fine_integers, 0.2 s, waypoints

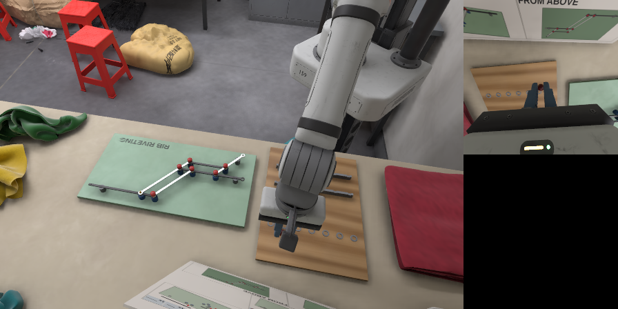R 608 285 82, 0 0 -100, 63 -78 0, 11. Base. Camera 869 408 650, -42 -47 -77, -76 65 2
60831,28535,8191,-29583,-10435,-9,1127,0,0,0

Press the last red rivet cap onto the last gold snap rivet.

63655,23782,8142,-29626,-10438,-24,16,-12,3,1
